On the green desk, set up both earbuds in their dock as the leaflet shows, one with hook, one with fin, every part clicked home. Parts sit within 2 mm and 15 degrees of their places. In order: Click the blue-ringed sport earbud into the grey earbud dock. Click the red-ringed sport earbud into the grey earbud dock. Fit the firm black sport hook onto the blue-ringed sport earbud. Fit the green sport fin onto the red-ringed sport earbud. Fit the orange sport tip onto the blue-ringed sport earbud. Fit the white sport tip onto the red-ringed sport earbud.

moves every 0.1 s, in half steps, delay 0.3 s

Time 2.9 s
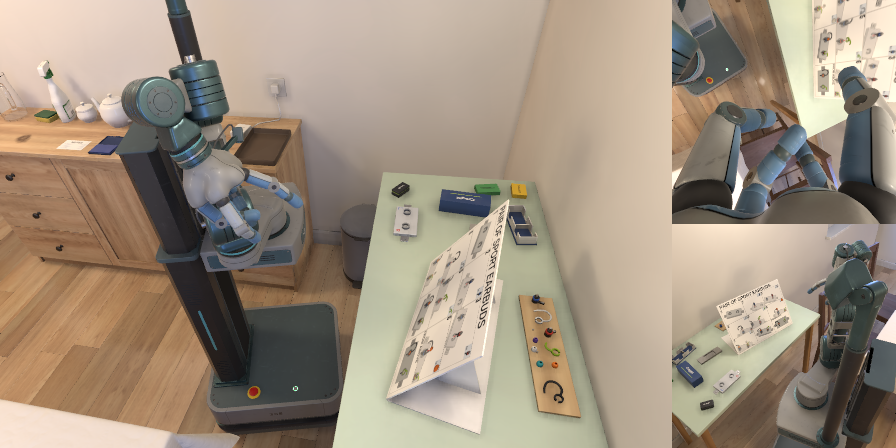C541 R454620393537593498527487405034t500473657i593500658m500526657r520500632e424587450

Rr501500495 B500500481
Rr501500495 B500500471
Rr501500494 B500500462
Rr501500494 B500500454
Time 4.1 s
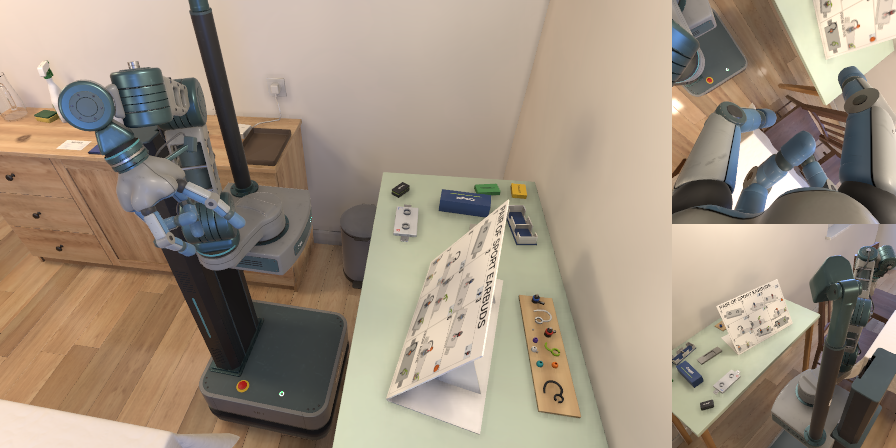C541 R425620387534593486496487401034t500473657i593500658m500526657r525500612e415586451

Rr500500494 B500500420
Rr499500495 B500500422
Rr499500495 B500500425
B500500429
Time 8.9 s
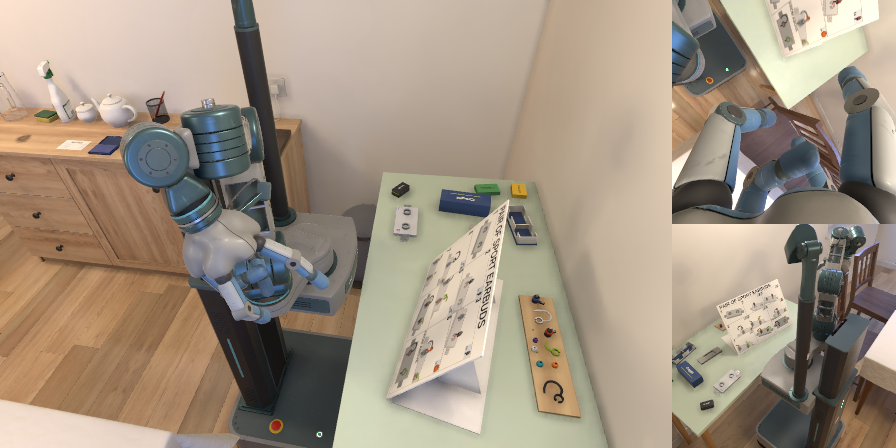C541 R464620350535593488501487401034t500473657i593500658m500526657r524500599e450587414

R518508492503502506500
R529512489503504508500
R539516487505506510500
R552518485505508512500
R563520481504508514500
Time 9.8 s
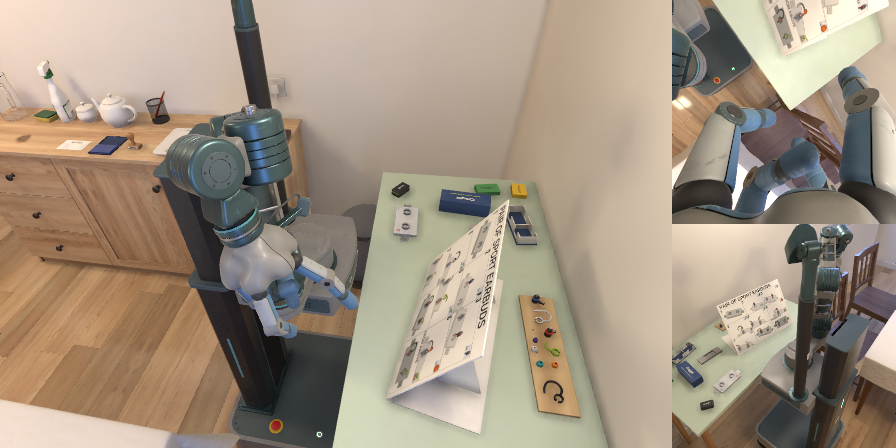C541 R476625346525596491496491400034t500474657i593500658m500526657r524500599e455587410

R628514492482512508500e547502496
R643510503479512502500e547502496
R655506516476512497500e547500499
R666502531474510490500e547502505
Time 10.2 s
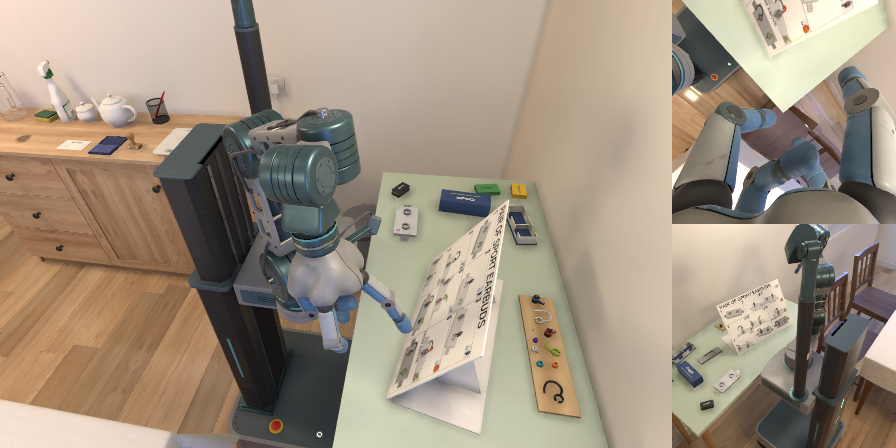C541 R496630342513598485489486402034t500474657i593500658m500526657r524500599e463587407

R675498551474508482500e544502508
R678496569476506473500e543504512
R677492590480502466500e540504515
R670490610484500461500e538504518
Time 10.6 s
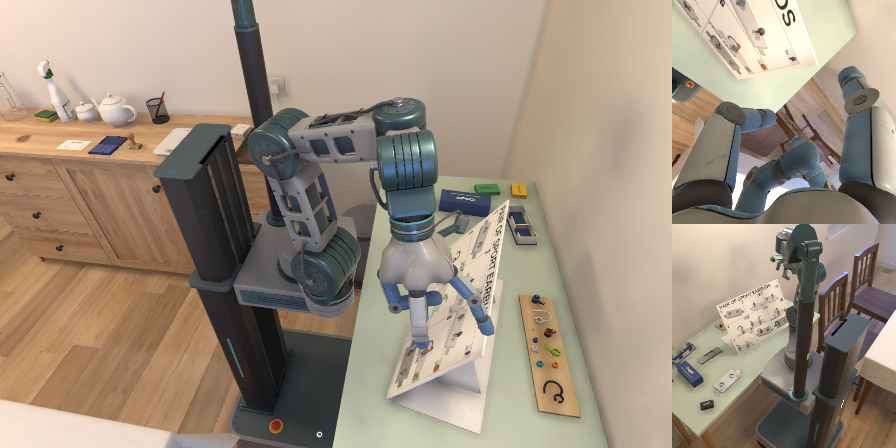C541 R528632344511594468480471406034t500474657i593500658m500526657r524500599e474587407

R661486629489496458500e535502521
R646484643496494453500e532504521
R628482654503492455500e528504523
R608482657509490457500e525504523
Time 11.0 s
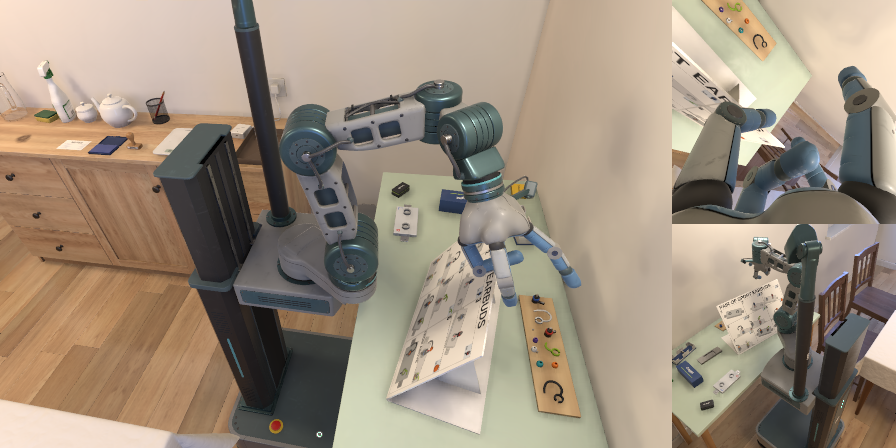C541 R565631362529584454470463412034t500474657i593500658m500526657r524500599e485587410

R590484657512488460500e522502520
R571484648514488464500e518502519
R554486635517488469500e514502518
R539486618517488475500
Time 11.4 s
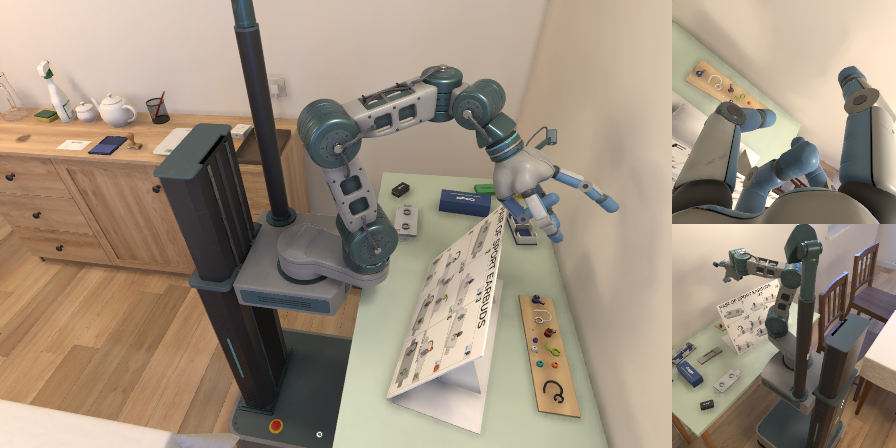C541 R593627393555572457464474411034t500474657i593500658m500526657r524500599e492588415

R525490598515490481500
R515492573511492485500
R509496546507494490500
R504498522
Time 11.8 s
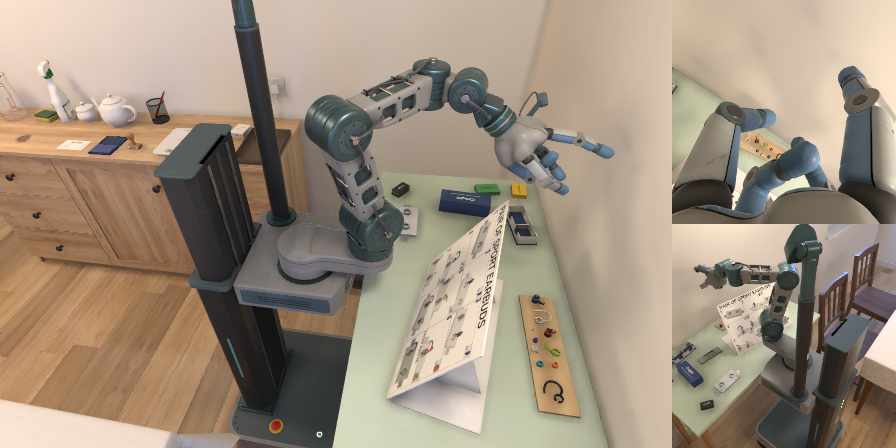C541 R606624422573561469467492406034t500474657i593500658m500526657r524500599e496588419

hold
hold
hold
hold
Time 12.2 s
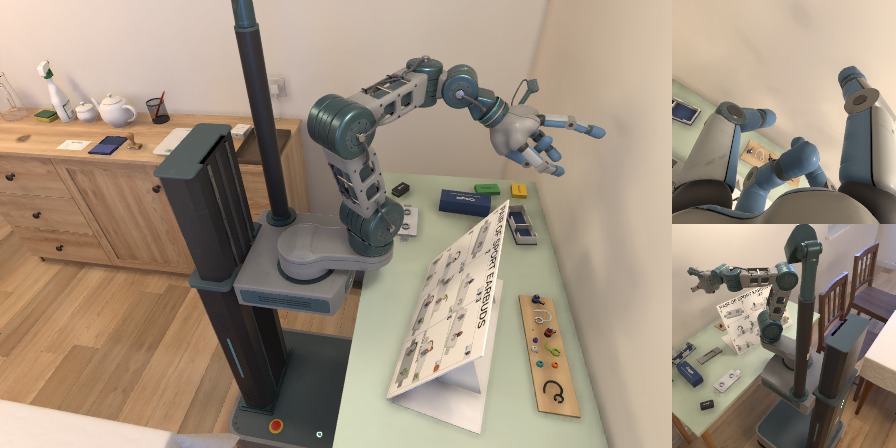C541 R608623433578557475470500405034t500474657i593500658m500526657r524500599e497588421

R501518501501500501500
R504540504501504501500
R511564512502512507500
R517578523503518511500
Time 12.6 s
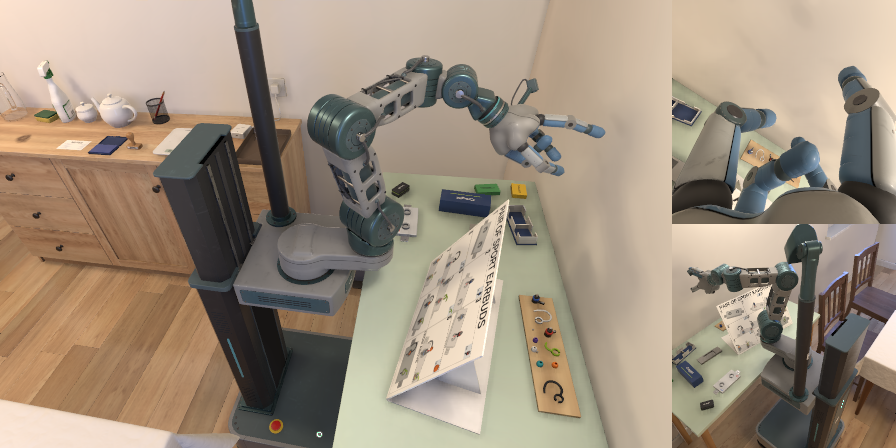C541 R608623433578557476470500405034t500474657i593500658m500526657r524500599e497588421

R526580531506524514500
R527574533508530515500
R526570528509532517500
R524570524508532515500
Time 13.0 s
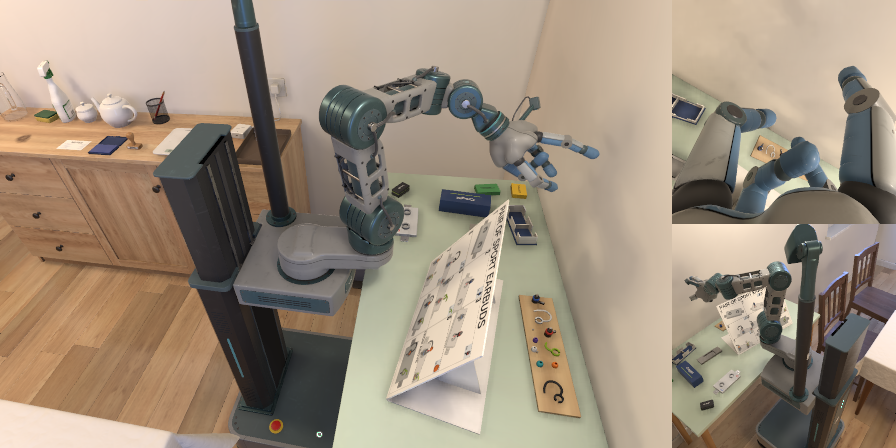C541 R611637437572562470461500408034t500474657i593500658m500526657r524500599e503586426

R519572512508532512500
R513576501508534510500
R508576488507534507500
R506578476506534505500
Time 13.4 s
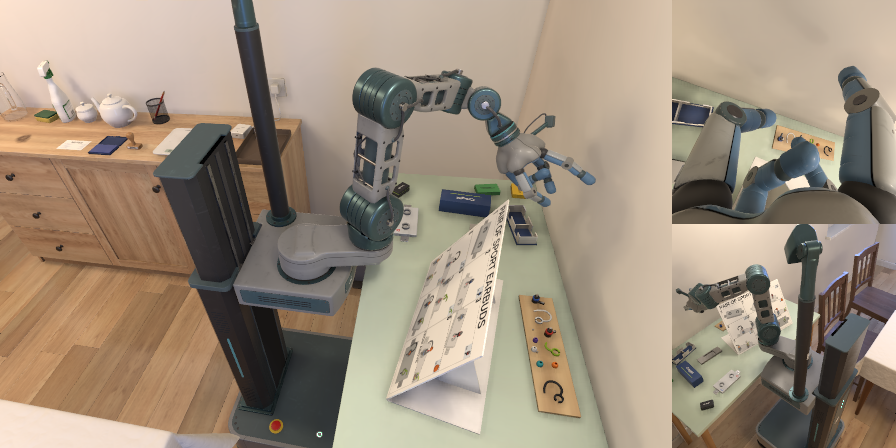C541 R616652442556572459441500419034t500474657i593500658m500526657r524500599e519586442

R502576462506534503500
R499574450504536501500
R494570441500536500500
R492568434500534500500
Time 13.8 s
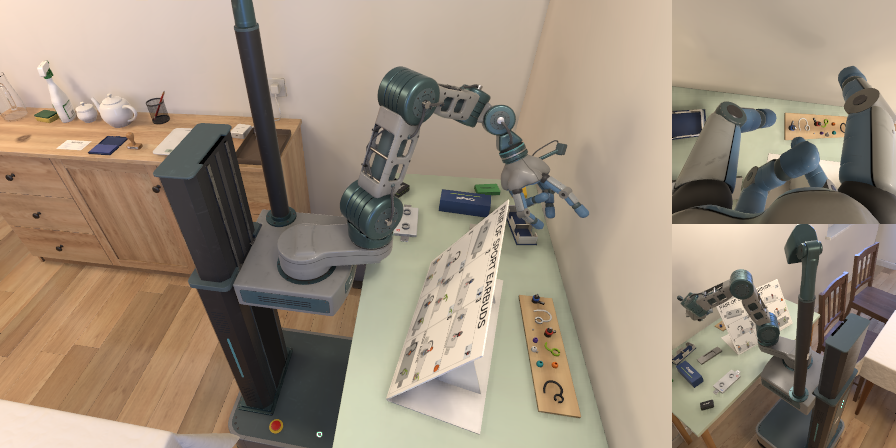C541 R617669438540576450422500437034t500474657i593500658m500526657r524500599e532590451

R492564431499534499500
R492558431499534499500
R496554442497528500500
R498550455497522500500
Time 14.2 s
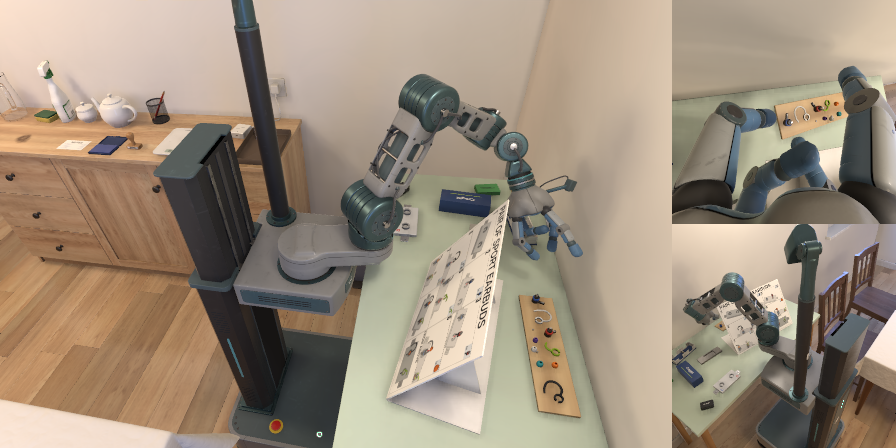C541 R616684425526577442409500459034t500474657i593500658m500526657r524500599e543595453

R498542469499514499500
R500530482
R500516492
R500506497500500500500
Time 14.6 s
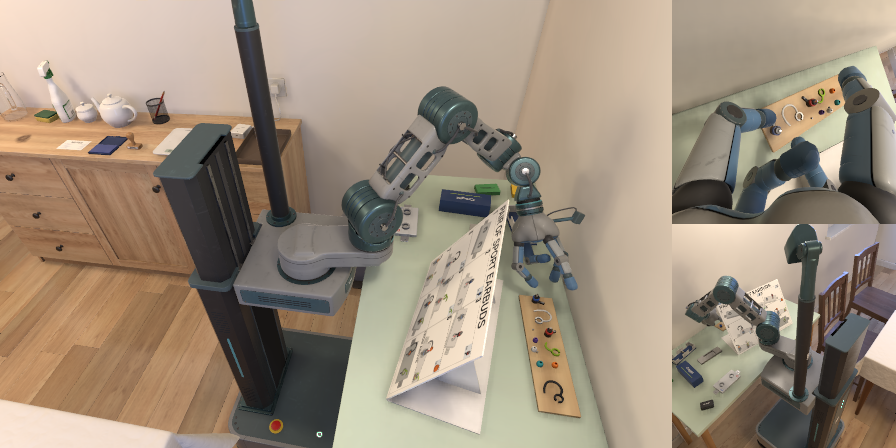C541 R614695414514576436402499478034t500474657i593500658m500526657r524500599e553602452

hold
hold
R493504510
R487512518
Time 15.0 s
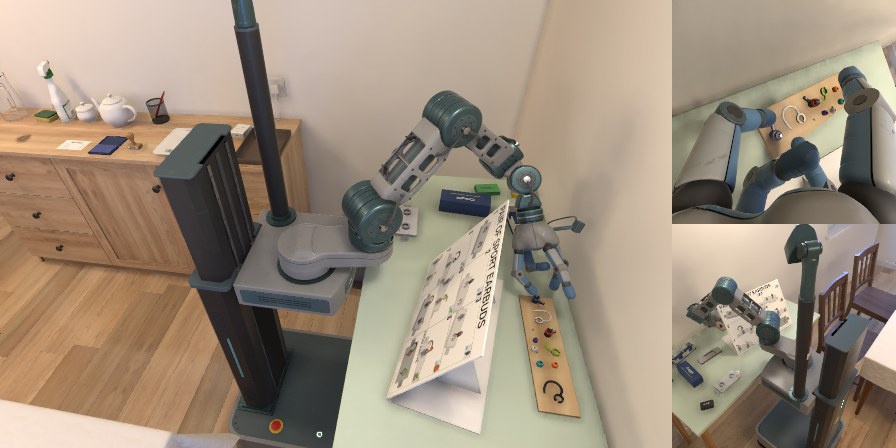C541 R614698412513576436402500479034t500474657i593500658m500526657r524500599e556604451

R487518518
R491520510
R496522499
R500522492
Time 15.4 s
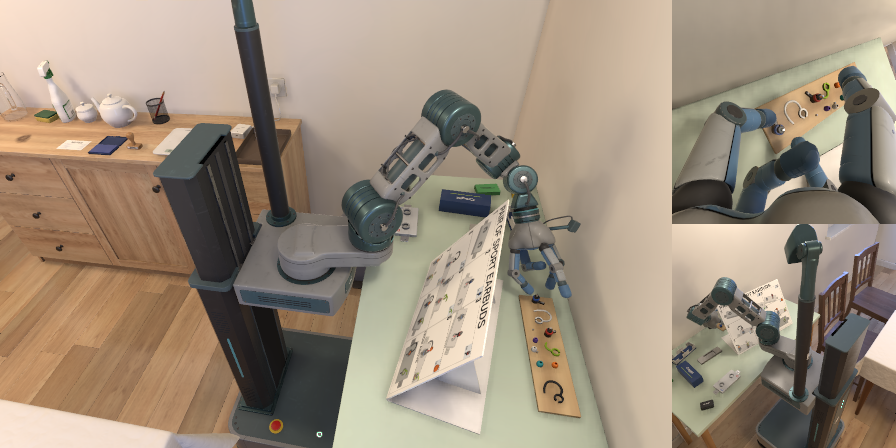C541 R613700414514576436402500479034t500474657i593500658m500526657r524500599e556604452

R503520484
R503516484
R501508490
hold
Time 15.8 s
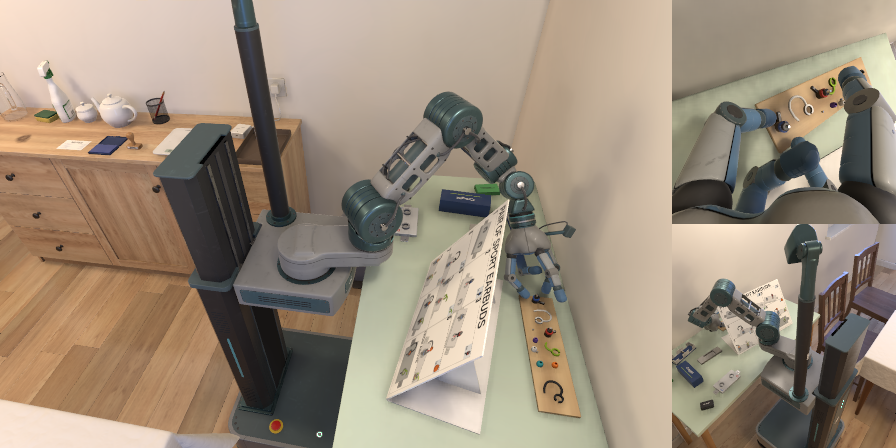C541 R612704414513576436402500479034t500474657i593500658m500526657r524500599e557606453

R500500500
hold
hold
Rt500511500m500493501
hold
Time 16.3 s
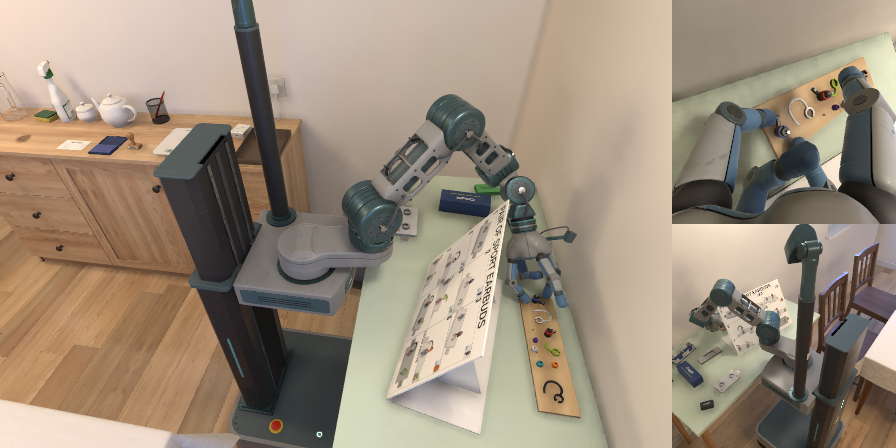C541 R612706412513576436402500479034t500474657i593500658m500526657r524500599e558607452

Rm500493501
Rt500503500m500492500
Rm500493499
Rm500495499
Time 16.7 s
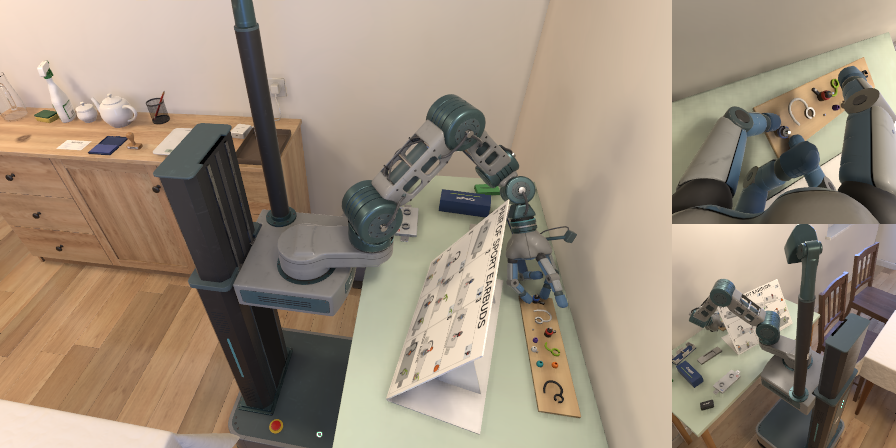C541 R613706412513576436402500479020t500483658i593500658m500521658r524500599e558607452

Rm500495499
Rt500501499m500494498
Rm500493497
Rt500502499m500492496
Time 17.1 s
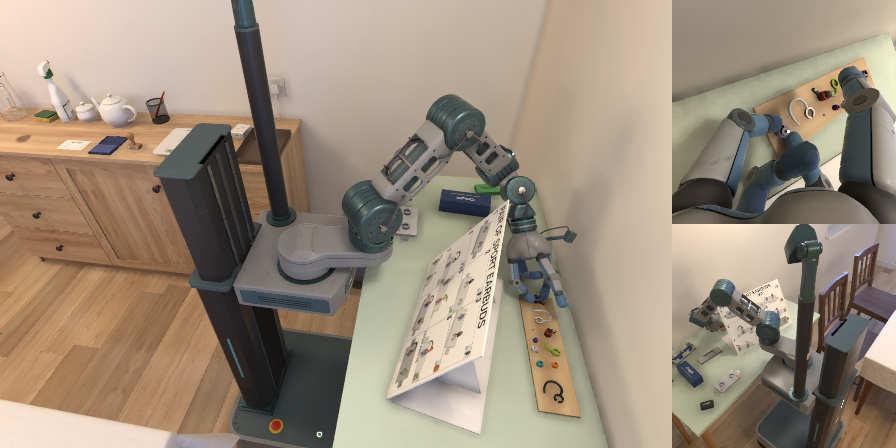C541 R612706412513576436402500479013t500484658i593500658m500516658r524500599e558607452

Rt500504498m500493496
Rt500505498m500494496
hold
R500496500
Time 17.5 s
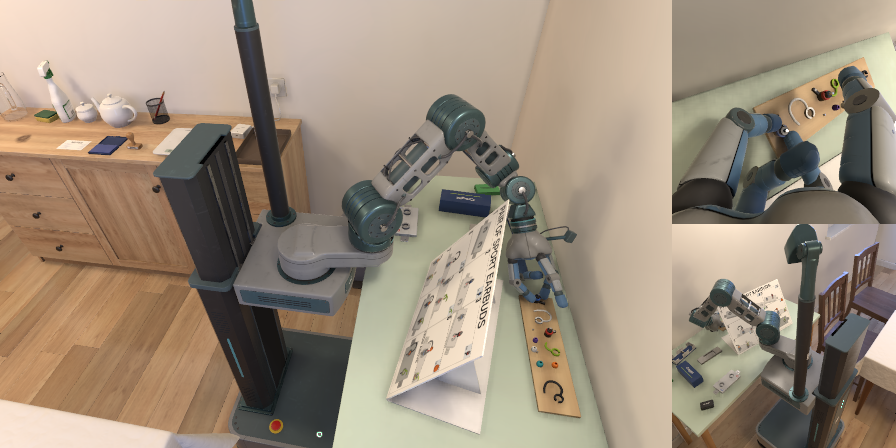C541 R613706412513576436402500479012t500483658i593500658m500513658r524500599e558607452

R500490500
R500484500
R499478499
R499478499
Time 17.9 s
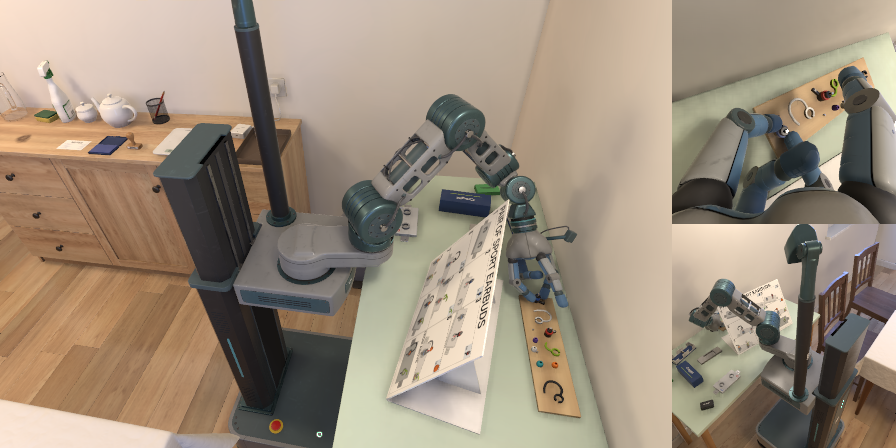C541 R613705412513576436402500479011t500484658i593500658m500514657r524500599e558607452

R500484500
R500490500
hold
hold
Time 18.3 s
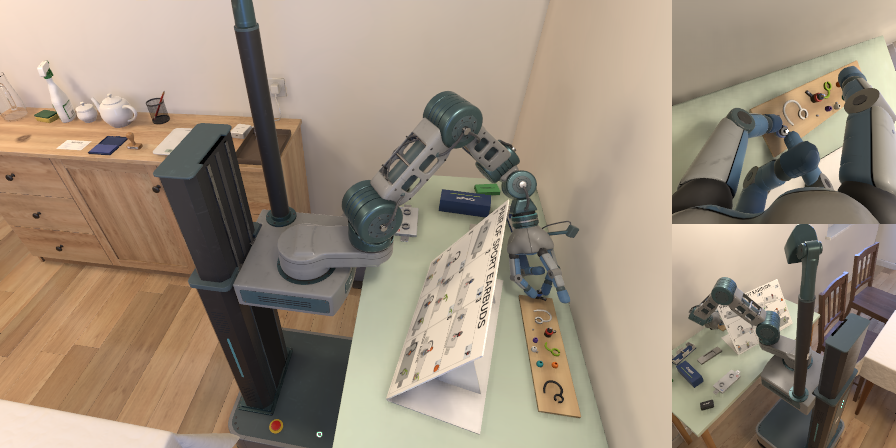C541 R612701412514576436402500479011t500484658i593500658m500514657r524500599e556604452

hold
R499484510500498500500
R496468526499494499500
R487464556499482499500
R480470579499472499500
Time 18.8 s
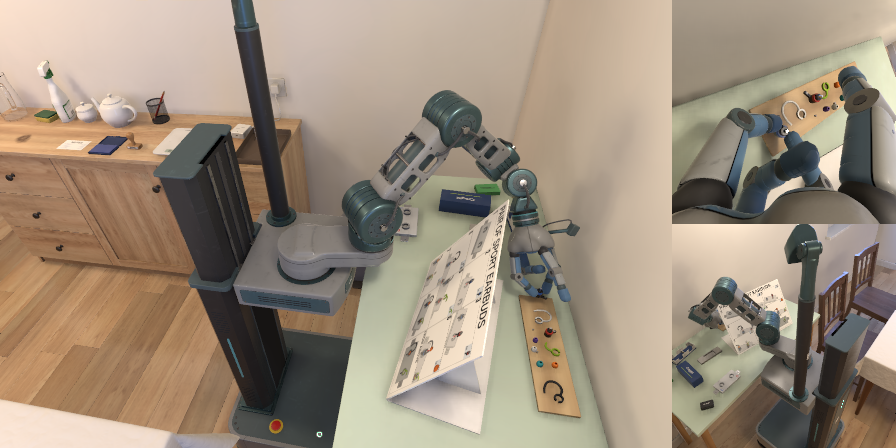C541 R612700412513576436402500479011t500484658i593500658m500514657r524500599e556604452

R478476588499466499500
R477484582500464497500
R477490573500464500500
R475494566500462500500
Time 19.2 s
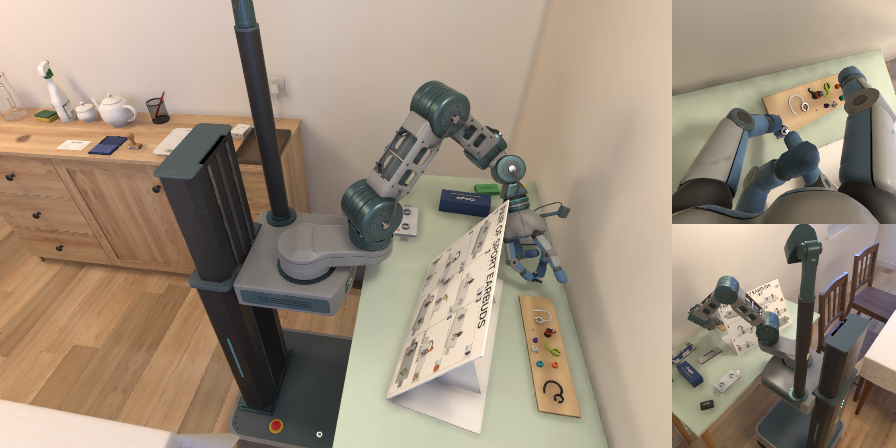C541 R610694423522575438405501468011t500484658i593500658m500514657r524500599e548599456

R476494559500462500500
R477496552501462499500
R478498545501462499500e462484479
R477498541500462500500
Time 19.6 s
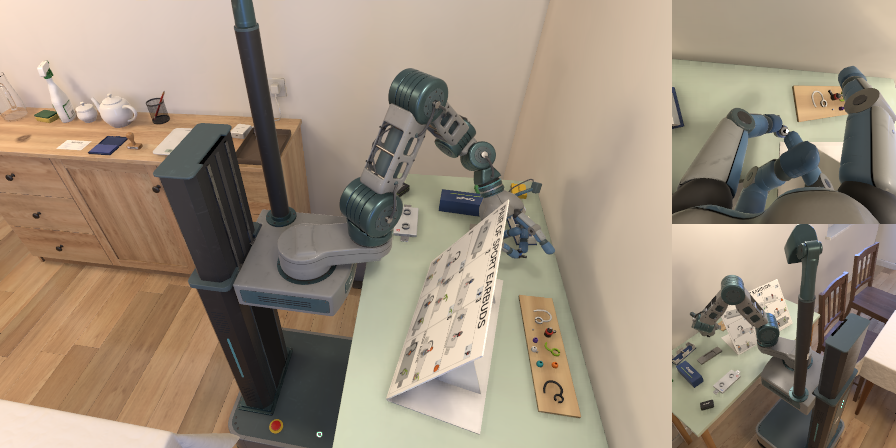C541 R606691439539574445417502444011t500484658i593500658m500514657r524500599e537593459

R476498535500462500500
R476498535501462501500
R477500531501462501500
R479498527500462500500e474494455
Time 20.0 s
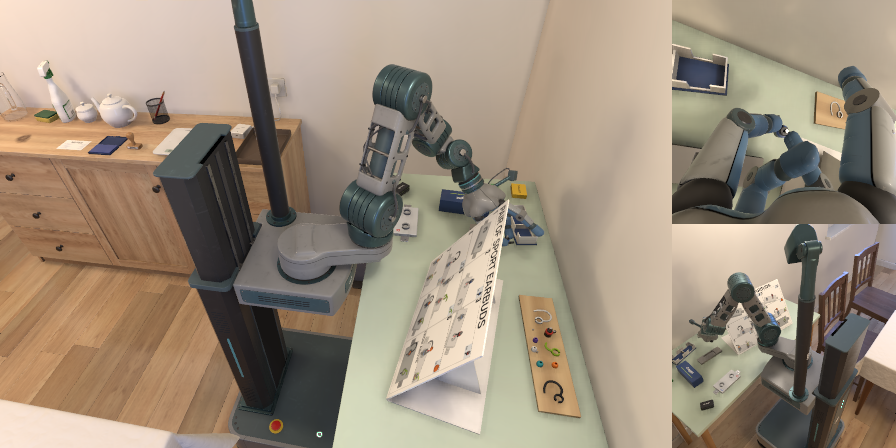C541 R601691449553574459436502423011t500484658i593500658m500514657r524500599e529589456

R477500525500462500500e477496444
R478500521503462500500e479498440
R478500521503462500500e479498443
R478500521501462501500e480498444
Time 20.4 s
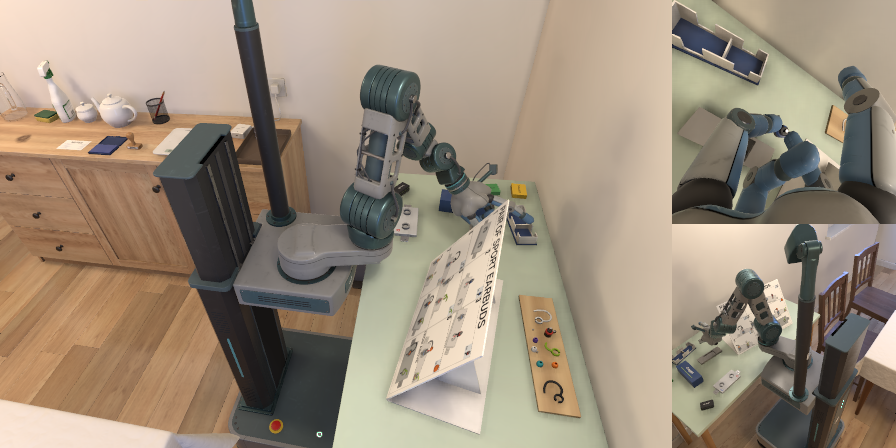C541 R597690457563574475461502408011t500484658i593500658m500514657r524500599e522587449

R480500519501462501500e480500444
R480500519501462501500e479500449
R478500518501462501500e479498451
R480500519501462501500e480500450
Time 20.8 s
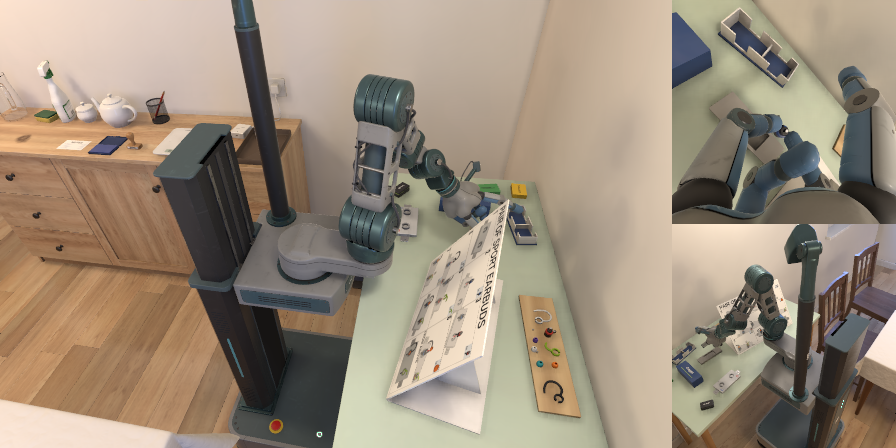C541 R592690462567574493487503401011t500484658i593500658m500514657r524500599e518587438

R481500515503462500500e481500453
R479500514503462500500e481502456
R481500518501460501500
R481500515500460500500
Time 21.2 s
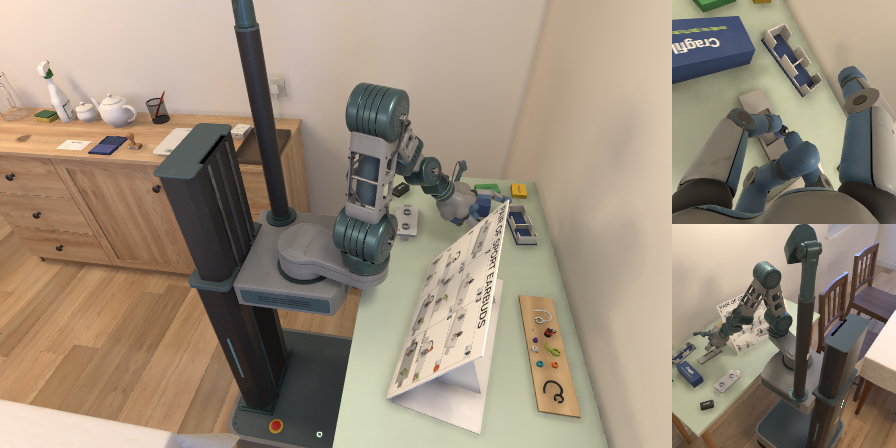C541 R588690467566574512515503401011t500484658i593500658m500514657r524500599e514587428

R482500514501462501500
R481502515501462501500
R481500515501462501500
R481500515501462501500e497512473
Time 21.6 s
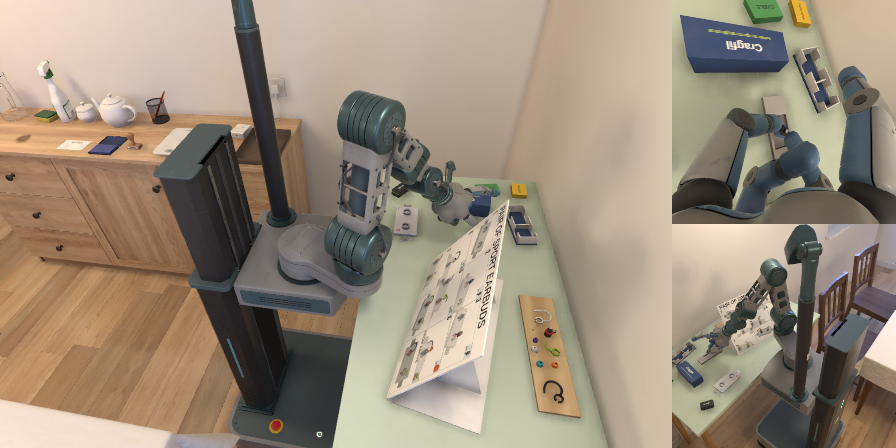C541 R583690470560574531542503409011t500484658i593500658m500514657r524500599e511587420

R482500514500460503500e502516474
R479502514500460503500e510512482
R482502516501460501500e519510488
R482504516501462501500
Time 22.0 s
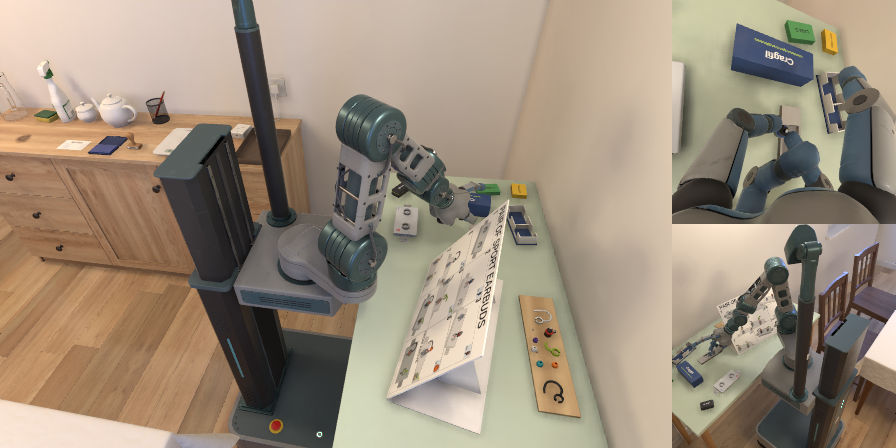C541 R579691474549574546565504424011t500484658i593500658m500514657r524500599e510588415

R481504515500462503500
R482504516500462503500
R481504518499462501500
R481502518500462500500
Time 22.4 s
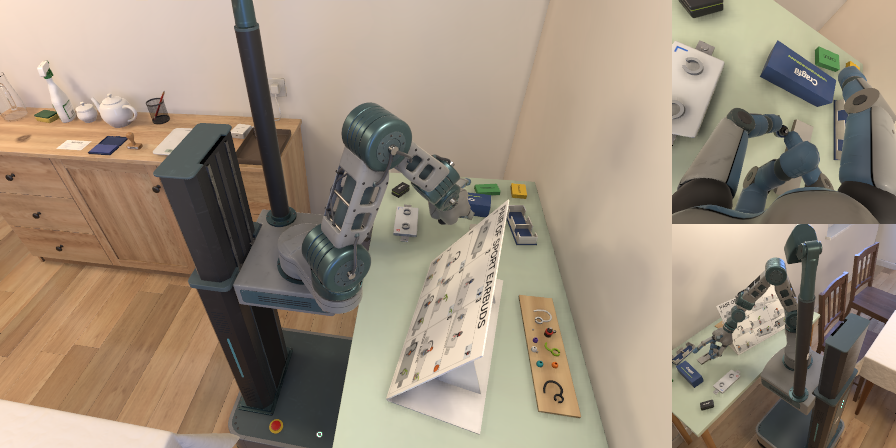C541 R574691478534574558584504445011t500484658i593500658m500514657r524500599e513590412

R480502519501460501500
R480504519500460503500
R480506519499462501500
R478506521500462500500
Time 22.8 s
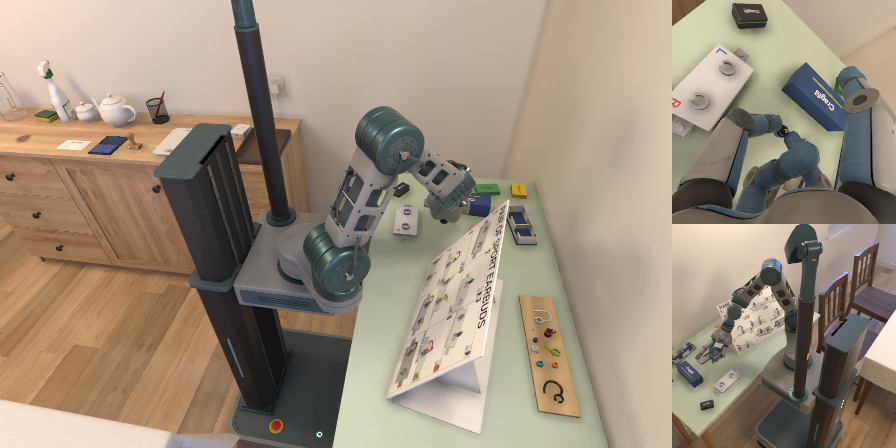C541 R570691482517575564595504470011t500484658i593500658m500514657r524500599e519592413

R478506521501462501500
R478506521500462503500
R477508522499462501500
R474510525499462501500
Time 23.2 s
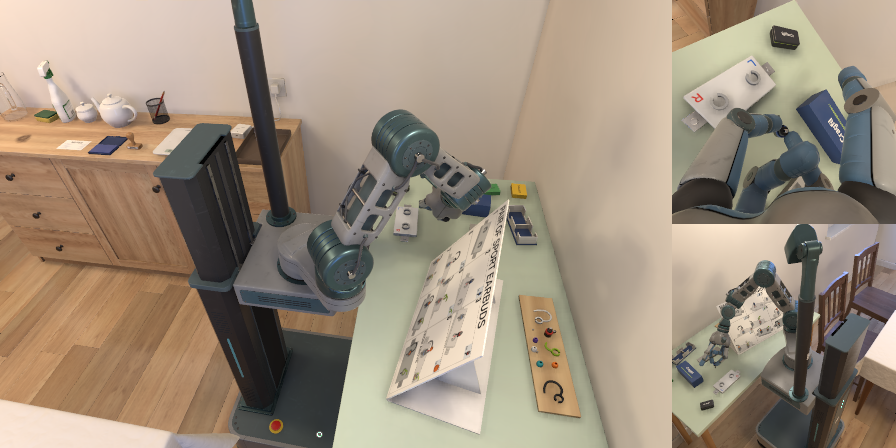C541 R565692486498575566600505498011t500484658i593500658m500514657r524500599e526595415

R473512527500462500500
R472514528500464500500
R470516530499468501500
R470518530499472501500
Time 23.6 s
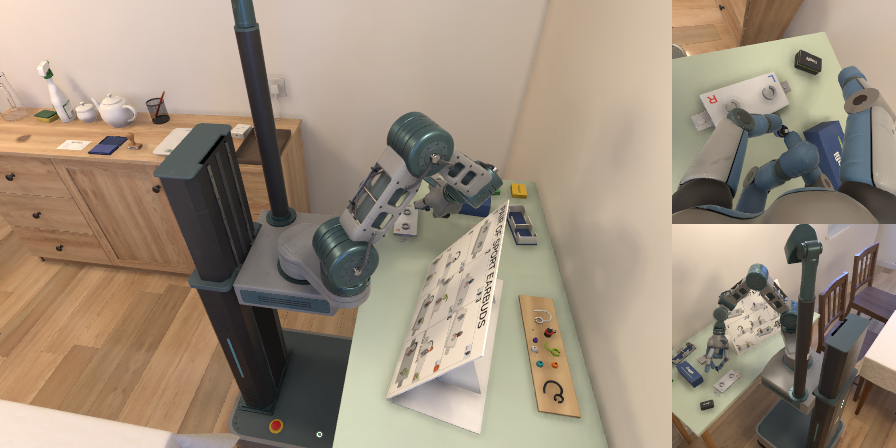C541 R559694490479575562596506526011t500484658i593500658m500514657r524500599e534599420

R473522527500482500500
R477520520500490500500
R486512509
hold
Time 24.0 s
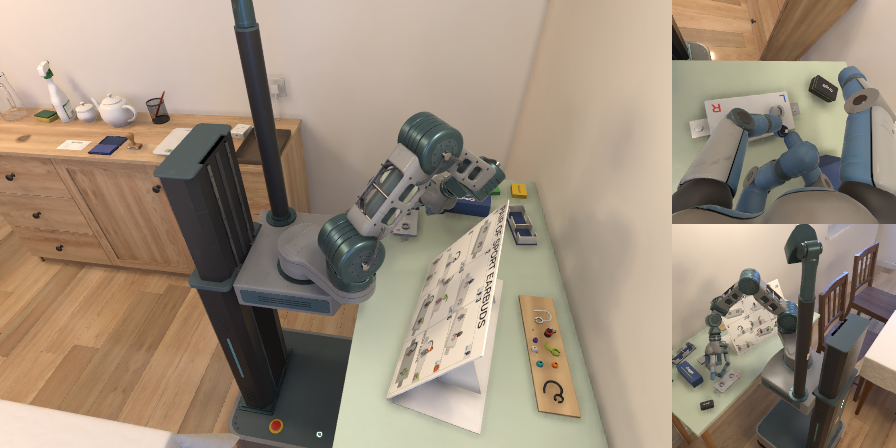C541 R553697496464575555587507548011t500484658i593500658m500514657r524500599e540603427

hold
hold
R492496509499500501500
R485494516497498503500
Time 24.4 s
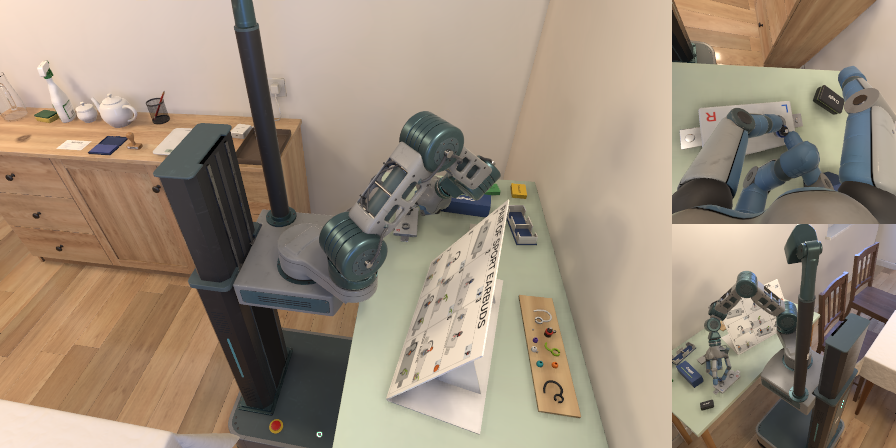C541 R550700499462575553585507552011t500484658i593500658m500514657r524500599e541604430

R487498515497496503500
R496504507497494503500
R501512501497496503500
R500518500497498503500
R500516500
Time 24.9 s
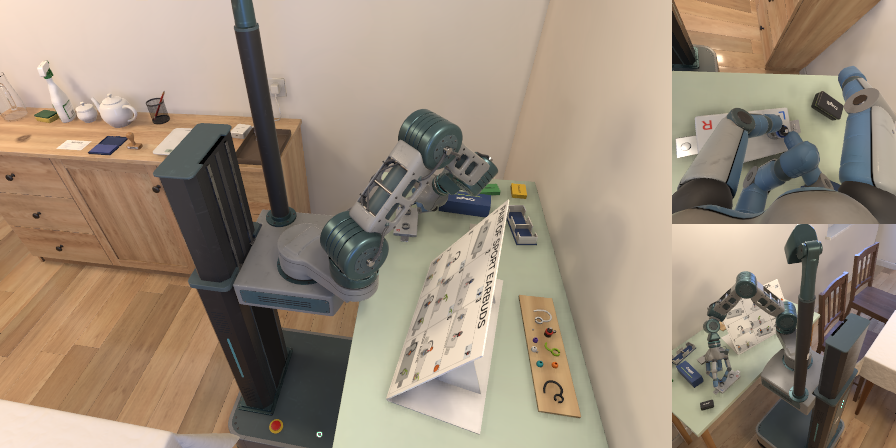C541 R548700501460576552584509553011t500484658i593500658m500514657r524500599e541604432

R501512499
hold
R500504500
hold
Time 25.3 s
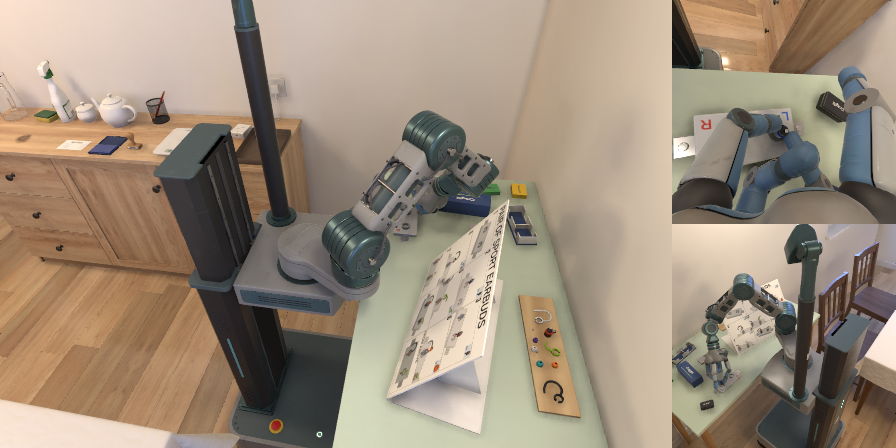C541 R547703501457576550583511555011t500484658i593500658m500514657r524500599e543606434

R499502501
R501502501
R501502499
hold
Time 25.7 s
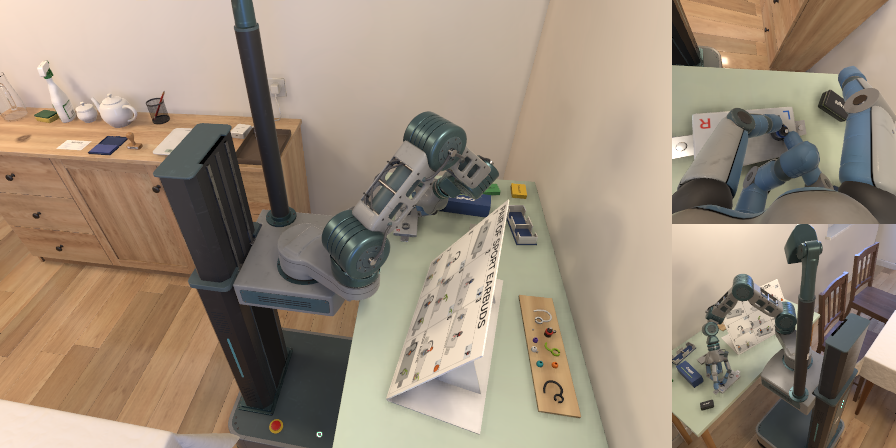C541 R548704501457576550583511554011t500484658i593500658m500514657r524500599e544606434

R499502499
hold
hold
hold
